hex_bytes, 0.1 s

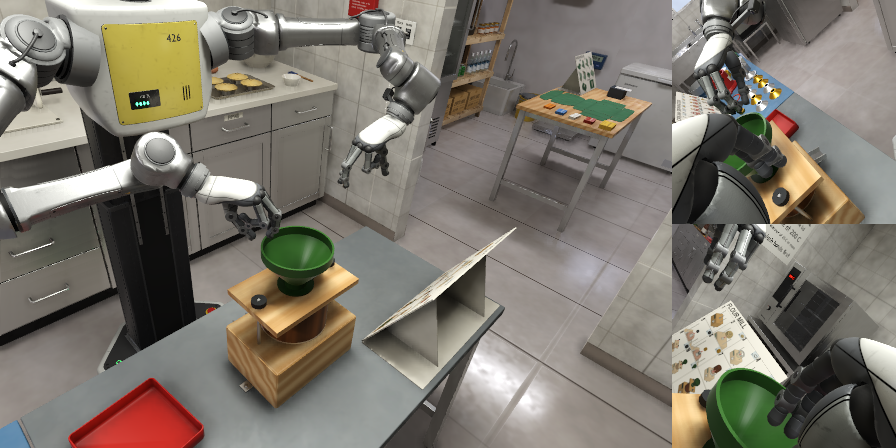R -102 498 695, 37 93 1, 93 -37 3, 22, tips 15 32 134, 26 70 135, 6 70 135, -11 43 72. L 114 460 905, 0 100 0, 80 0 60, 104, tips 9 10 133, 26 -112 135, 6 -113 135, -11 -43 72. Base. Camera 865, 6 56 83, 100 -10 0

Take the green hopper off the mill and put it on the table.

7FD7F3824800800800C7B800800800800800800800800800800800800800800800800800800000800800800800800800800800800800800800800800800
